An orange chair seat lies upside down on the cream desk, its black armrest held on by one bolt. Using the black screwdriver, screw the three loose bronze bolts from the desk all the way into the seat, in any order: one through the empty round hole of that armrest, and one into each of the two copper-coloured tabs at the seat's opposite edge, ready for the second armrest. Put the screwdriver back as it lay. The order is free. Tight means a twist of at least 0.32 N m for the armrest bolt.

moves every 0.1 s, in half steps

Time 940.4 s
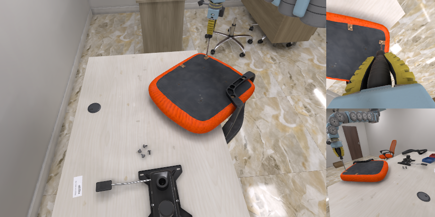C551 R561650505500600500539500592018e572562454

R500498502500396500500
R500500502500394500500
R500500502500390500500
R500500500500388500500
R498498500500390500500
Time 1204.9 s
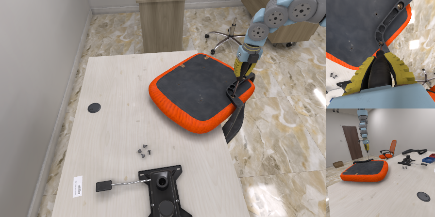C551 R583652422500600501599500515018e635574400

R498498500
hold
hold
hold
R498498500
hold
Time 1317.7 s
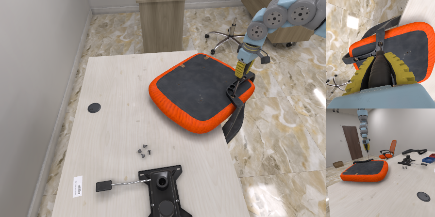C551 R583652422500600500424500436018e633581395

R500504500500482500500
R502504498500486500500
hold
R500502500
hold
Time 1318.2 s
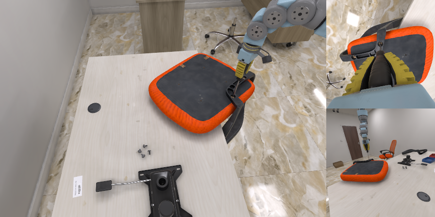C551 R583652422501600499429500430018e633580395

R502500500
hold
R500498502
R502498502
hold
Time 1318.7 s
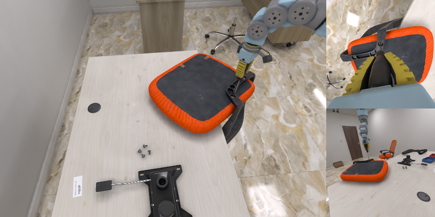C551 R584652422500600499429500430018e633581395

hold
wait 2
R500502500
R498504500
R498504500
hold
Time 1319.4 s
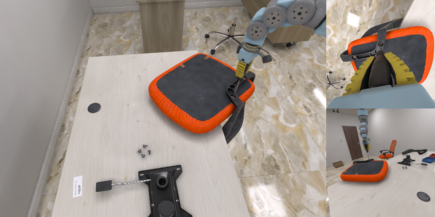C551 R584652422501600499429500430018e633580395

R500504502500504502500
R502504502500512502500
R502504498502516502500
R498504498502518500500
R502500502498494500500
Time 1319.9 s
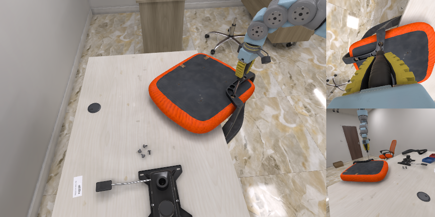C551 R584652422500600500423500436018e633580395

hold
hold
hold
hold
R500498500
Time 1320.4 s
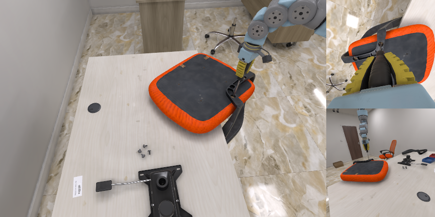C551 R584652422500600499426499433018e634581396

R498494500
R496490502502500500500
R494488503504500500500
R496492502
R498496502
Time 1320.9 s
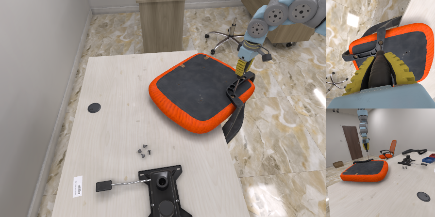C551 R583650423500600500426500433018e633580395

hold
hold
R500498498500456500500
R500498498500410500500
R500500498500396500500
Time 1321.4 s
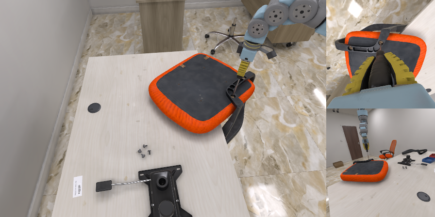C551 R583650422500600500452500412018e633580395

R500500498500396500500
R498500496500396498500
R498500498500398498500
R500498496500398500500
R502498498500396500500
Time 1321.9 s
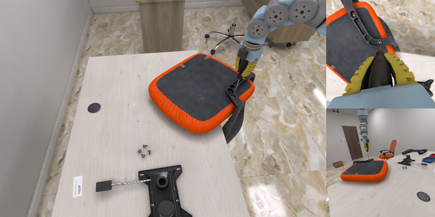C551 R583650421500600501557500418018e633579395

R500500498498396500500
R500498502498396500500
R502500496500396500500
R498498496500404500500
R498498498500440500500
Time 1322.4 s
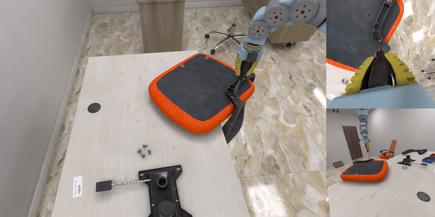C551 R583650421501600500600499497018e634578396

R500496502500480502500
hold
R498500500
R496500502500502498500
R500502502500510500500
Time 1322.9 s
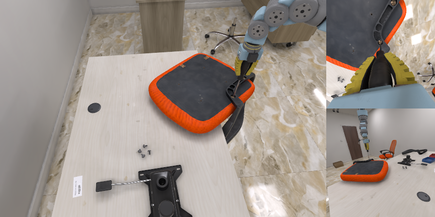C551 R583650421501600500600499499018e634577397

R498504504500520502500
R500510502500526500500
R497504506500524500500
R500502504500516500500
hold
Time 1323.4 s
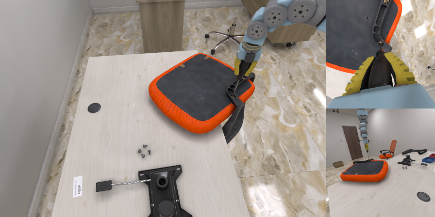C551 R583652422500600500598500481018e634578398

hold
hold
hold
R498500502
R498500504
R500502504
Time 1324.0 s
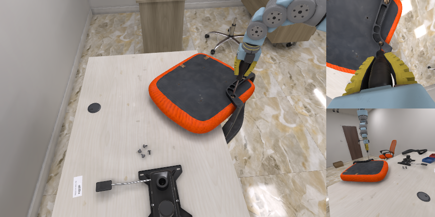C551 R583652422500600500598500481018e633577398

hold
hold
R502502498
R504500498
hold
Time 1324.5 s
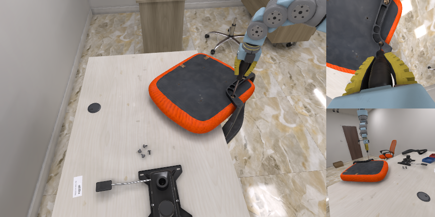C551 R583652422500600500598500481018e634578397

R500502500
hold
hold
hold
R498502500
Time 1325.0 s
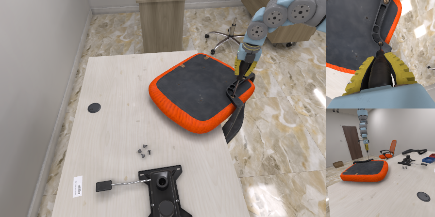C551 R583652422500600500598500481018e634578398

R498500500
hold
R498500500
R498500502
R498500502
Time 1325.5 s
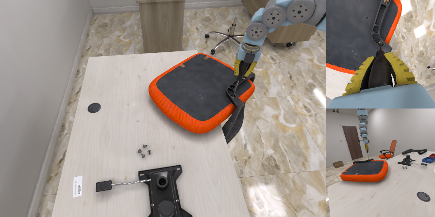C551 R583652422501600500598499481018e633577398

hold
R500500498502500502500
R500498500
hold
hold
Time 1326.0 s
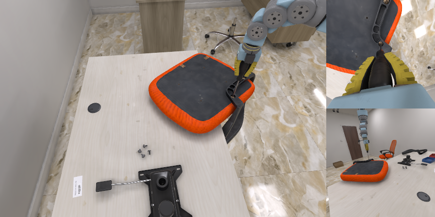C551 R583652422500600500598500481018e634578398

hold
hold
R498498502
hold
hold
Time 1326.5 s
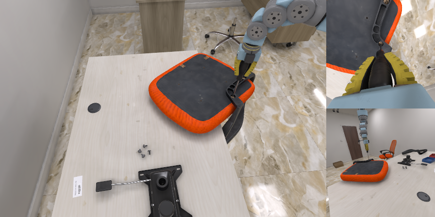C551 R583652422501600500598499481018e634577398

hold
R498502500
R498504500
hold
hold
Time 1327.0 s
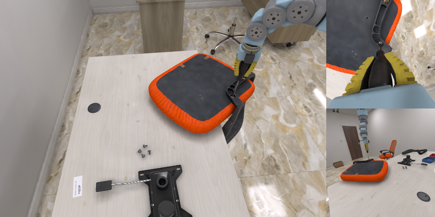C551 R583653422501600500598499481018e633577398

hold
hold
R500502500502498504500
R506500499503498508500
R512502497505500511500
R514504496506502513500
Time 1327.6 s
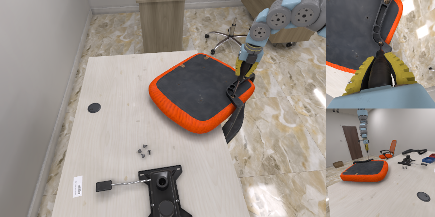C551 R585653422496600502598504482018e638585394

R513502494506502513500
R512502497505500511500
R508502501503500508500
R506500501503500506500
hold
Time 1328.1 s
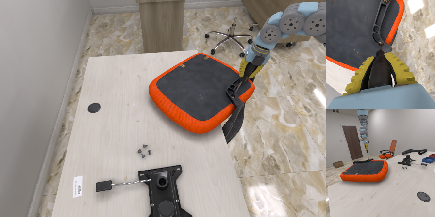C551 R588653421488599504597512481018e645594389

hold
hold
hold
R504502500503500506500
R506502497505500507500
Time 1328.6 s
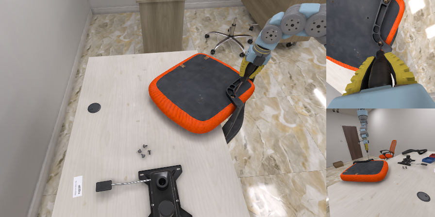C551 R588653420487599505597513482018e646596388

R508502497505500509500
R506502499503500508500
hold
R498500500502500502500
R498500500
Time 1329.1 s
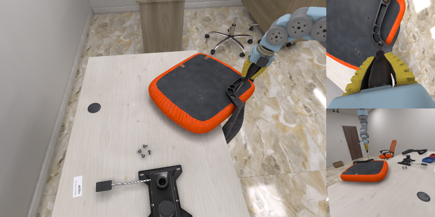C551 R590653420482598506597519482018e649599385

hold
hold
R500500500502500504500
R506502497505500507500
R508502497505500509500
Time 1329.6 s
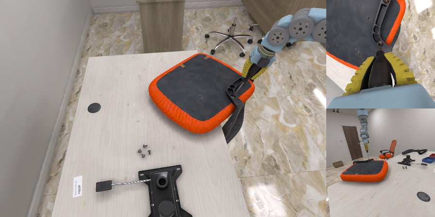C551 R591654419480598507596521482018e650601384

R506502501503500508500
hold
hold
hold
hold
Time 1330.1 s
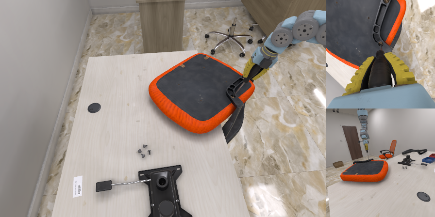C551 R592654419478597508596523483018e652603383

R502502500503500506500
R506504497505500509500
R506504497505502509500
R504502498505502507500
R502502502503500506500
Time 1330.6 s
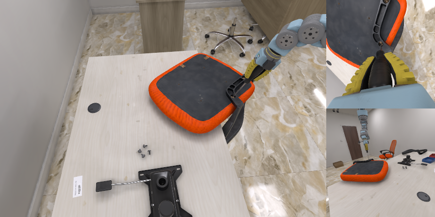C551 R594654418473596510594529483018e656607380

hold
hold
hold
R502502500503500506500
R506504497505500509500
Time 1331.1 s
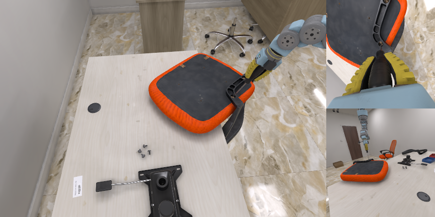C551 R594655418471595510594530483018e658608379

R506504497505500509500e519518476
R504504502503500508500
R502502502503500506500
hold
hold
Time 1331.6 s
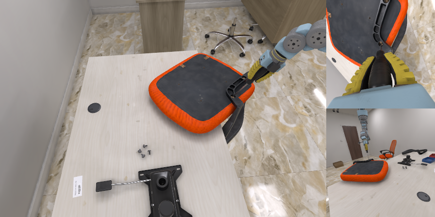C551 R596655418466593512592536484018e661611376

hold
R502502500503502506500
R506504497505502509500
R508504497505500509500
R506504499503500508500
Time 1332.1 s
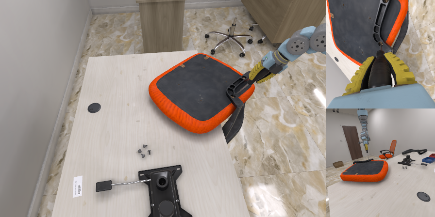C551 R598656417463592514591539484018e664613374

R502502502
hold
hold
R500502498504500504500
R504504498505500507500
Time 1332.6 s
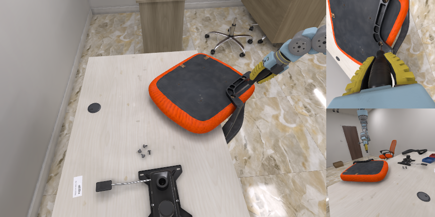C551 R599656417460591514589542484018e666615373

R506506497505500509500
R504504500503500508500
R500502502
hold
hold
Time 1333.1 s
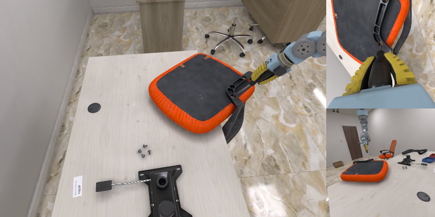C551 R600657416456589515588546485018e669617371

hold
hold
R496500502
hold
R496498500
hold
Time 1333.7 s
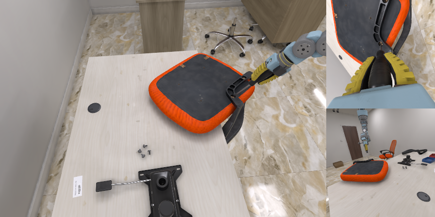C551 R600657416457589515588546485018e669617371

hold
R498498502502500504500
R498496500
hold
R496494502
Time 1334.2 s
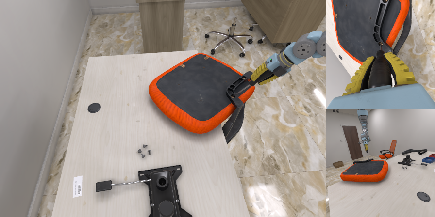C551 R600657416457589516588546485018e669617370

hold
hold
R498494502
hold
hold
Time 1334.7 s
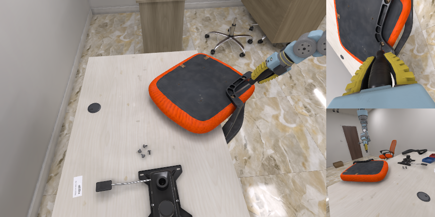C551 R600656417455588516587547486018e669617371

hold
R500500498
hold
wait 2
R502500500
R502500498
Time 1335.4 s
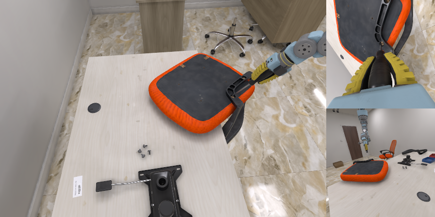C551 R600656416455588517587547486018e670617370

hold
hold
hold
R488494503497500490500
R481488506494500483500
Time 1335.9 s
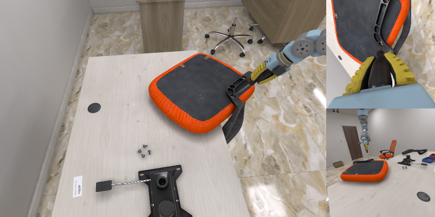C551 R599656416458589516588544485018e668616371

R471482511491500477500
R469486512489500473500
R466484516489500473500
R467488514489500473500
R469490510491500475500
